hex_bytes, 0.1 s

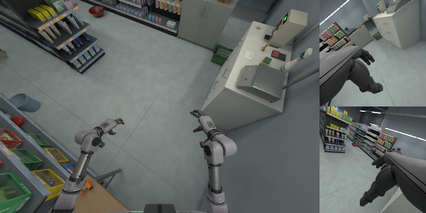R 213 650 184, -29 91 31, -8 -34 94, 96, tips 15 -12 123, 26 105 124, 5 106 125, -16 106 122, -40 102 103. L -296 758 169, 15 99 7, -56 14 -82, 71, tips 15 -4 124, 24 -90 125, 5 -90 125, -11 -40 67, -27 -37 60. Base. Head 0 66. Camera 980, 0 91 41, 100 0 0

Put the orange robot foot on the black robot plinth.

80080080080080080000080080080080080080080080080080080080080080080080080080080080080041A8008008008008008008008008008008008008008008007F482C8DB800800
